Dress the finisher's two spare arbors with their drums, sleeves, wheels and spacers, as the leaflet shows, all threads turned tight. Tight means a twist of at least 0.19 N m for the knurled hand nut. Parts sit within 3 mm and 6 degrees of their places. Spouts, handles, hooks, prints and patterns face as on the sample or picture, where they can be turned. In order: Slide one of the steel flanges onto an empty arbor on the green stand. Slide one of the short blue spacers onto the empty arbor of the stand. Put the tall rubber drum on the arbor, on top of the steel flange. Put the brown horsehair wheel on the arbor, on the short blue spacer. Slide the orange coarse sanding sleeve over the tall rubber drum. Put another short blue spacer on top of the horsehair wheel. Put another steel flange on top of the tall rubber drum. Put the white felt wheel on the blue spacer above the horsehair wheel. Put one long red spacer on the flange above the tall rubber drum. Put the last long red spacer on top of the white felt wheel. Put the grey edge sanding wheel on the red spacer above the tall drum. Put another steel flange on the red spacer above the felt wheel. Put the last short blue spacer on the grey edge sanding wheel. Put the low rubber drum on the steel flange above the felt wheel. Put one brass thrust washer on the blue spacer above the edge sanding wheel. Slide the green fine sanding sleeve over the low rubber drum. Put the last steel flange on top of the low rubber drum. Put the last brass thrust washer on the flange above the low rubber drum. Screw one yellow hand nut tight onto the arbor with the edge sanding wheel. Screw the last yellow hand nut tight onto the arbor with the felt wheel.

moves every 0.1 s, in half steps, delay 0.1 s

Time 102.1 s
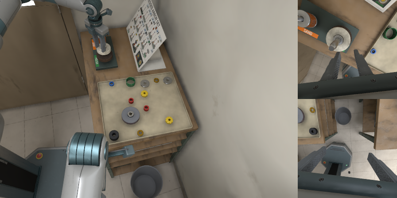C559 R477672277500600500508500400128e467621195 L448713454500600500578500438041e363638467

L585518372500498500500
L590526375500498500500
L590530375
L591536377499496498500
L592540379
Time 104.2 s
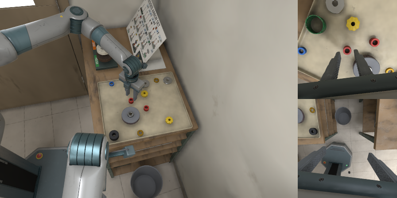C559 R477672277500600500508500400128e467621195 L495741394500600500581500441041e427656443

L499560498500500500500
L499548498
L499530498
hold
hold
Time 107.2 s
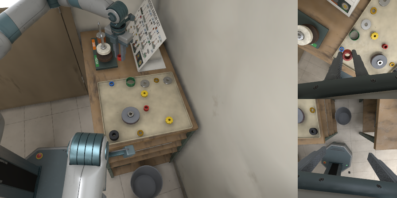C559 R477672277500600500508500400128e467621195 L477697430500600499584499446029e397637461

L426458640502494499500
L426464643503494500500
L426472643
L424480644501496502500
L424488644501494502500
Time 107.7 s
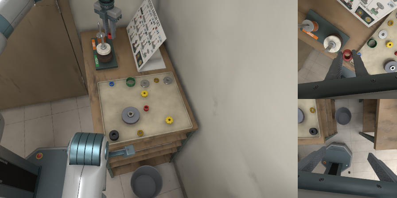C559 R477672278500600500508500400128e467621195 L462689460501600499586499449029e377635466

L424498644
L423508642503494500500
L427524637
L432540628502496499500
L447556600
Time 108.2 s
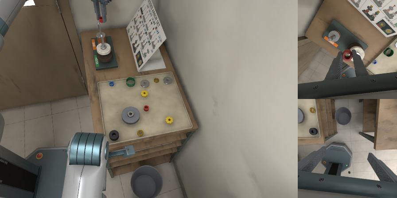C559 R477672278500600500508500400128e467621195 L446689490500600499588499452029e365636467

L465562567
L482546533
hold
hold
hold
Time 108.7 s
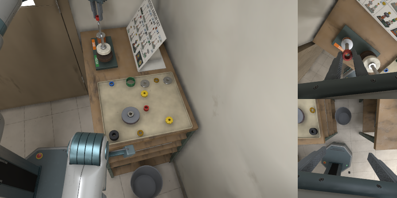C559 R478672278500600500508500400128e467621195 L439700505500600499588499453029e363636467

hold
hold
L499512498503498500500
L499528498
L498538497
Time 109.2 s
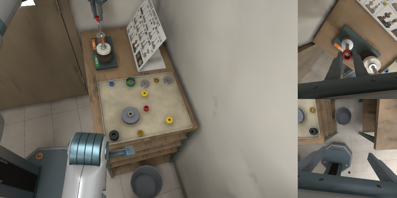C559 R477672278500600500508500400128e467621195 L439701505500600500589500454029e362636467

L498538497
L496538498
L496542498
L499556498
L499574498
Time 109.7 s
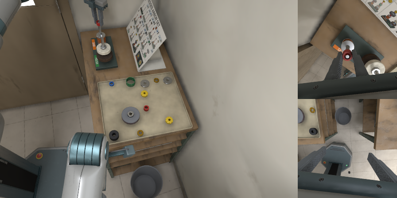C559 R477672277500600500508500400128e467621195 L439710505500600500589500454029e362637467

L499584498
L499584498
L499566498
L498546497
L498522497
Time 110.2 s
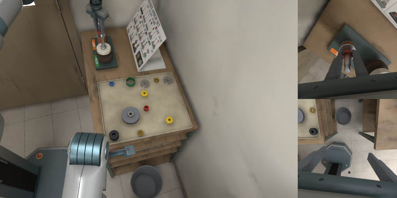C559 R478672278500600500508500400128e467621195 L439727505500600500589500454029e364640467

hold
hold
hold
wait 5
L498496497500500500510
hold
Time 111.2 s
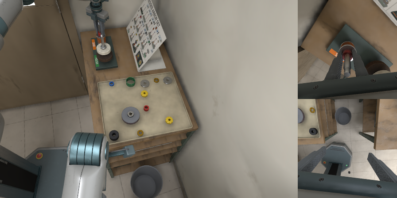C559 R477672277500600500508500400128e467621195 L439729505500600500589500454029e365640467

hold
hold
L494482492
L490458483
L483426466
L475394452
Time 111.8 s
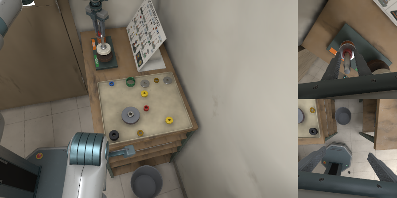C559 R478672278500600500508500400128e467621195 L439727504500600500589500454039e363639467

L471372440
L473362428
L485368415500502500500
L502380397498504501500
L523404382
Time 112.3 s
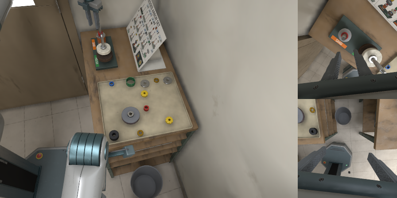C559 R477672277500600500508500400128e467621195 L434702492501600501589500454039e352635467

L545430368498504501500
L563456363498504501500
L577478360498506501500
L583498363
L588514367497506500500
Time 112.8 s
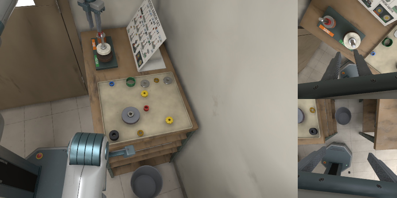C559 R477672277500600500508500400128e467621195 L444688466500600501587500451039e359635467

L591526370e615516491
L593534373499506498500e620516485
L596540376e622520478
L595546379500504500500e626526470
L597550382499504498500e626530463
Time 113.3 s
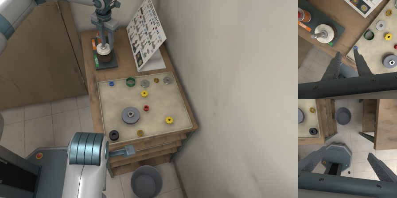C559 R477672278500600500508500400128e467621195 L463694439500600501585500448039e383639465

L597556385499506498500e628532454
L597562388e623536448
L596566391500506500500e624536440
L595568392
L596570393499504498500
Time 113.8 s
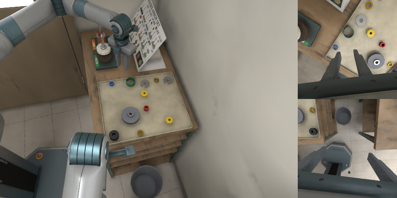C559 R478672277500600500508500400128e467621195 L484706416500600500584500445039e409645456

L595572396499504498500
L595578399499506498500
L591584404
L589588408500504497500
L577586422
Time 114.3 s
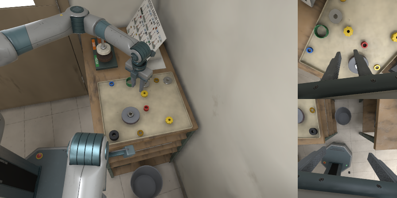C559 R478672277500600500508500400128e467621195 L504723394499600500582501442039e432654439

L560578439e556540424
L536560461e537526449
L519534481
L505512494
hold
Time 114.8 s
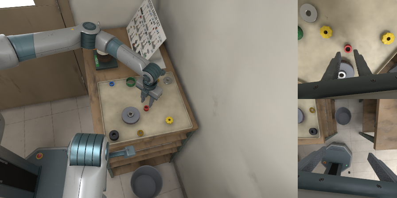C559 R478672277500600500508500400128e467621195 L516738382499600500581501442039e443662425

hold
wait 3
L498498501
hold
hold
hold
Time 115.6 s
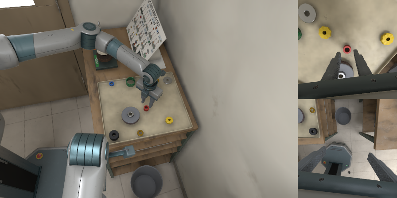C559 R477672277500600500508500400128e467621195 L517738382500600500581500442039e443662425

L497520500500502500500
L497542500
L497562500
L498564501
L498554501
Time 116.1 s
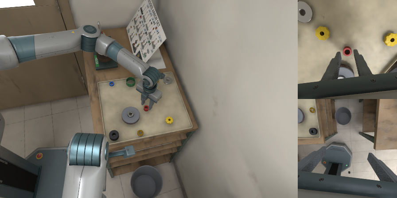C559 R477672277500600500508500400128e467621195 L517746383500600500581500441039e443665424

L497540500
hold
L499508498
hold
hold
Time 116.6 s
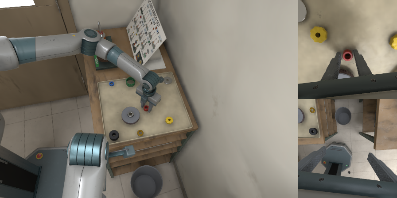C559 R477672277500600500508500400128e467621195 L517752383500600500581500441039e442669423

hold
L497498500502500499482
hold
hold
hold
hold
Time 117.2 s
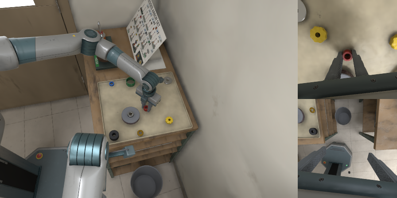C559 R477672277500600500508500400128e467621195 L517752383500600500581500441028e442669423

hold
L497494500
L497474500
L497448502
L486414515e496454525
L470388534
L452378560
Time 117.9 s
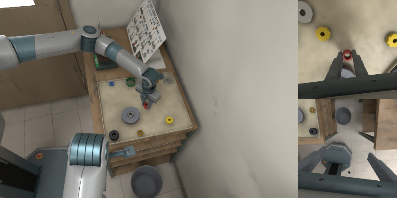C559 R478672277500600500508500400128e467621195 L516743384501600501581500441028e442666425

L436382579
L424394592500502503500
L415404601
L412412606
L409418610501502502500
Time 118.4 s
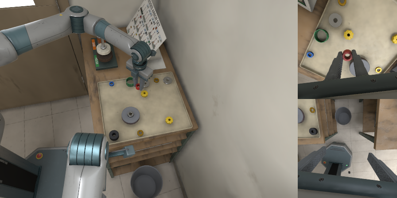C559 R477672277500600500508500400128e467621195 L502721402501600500580500440028e429654441

L408424611
L407428614e394460565
L406432615e393460558
L404436617498502501500e387464552
L403440618e387468545
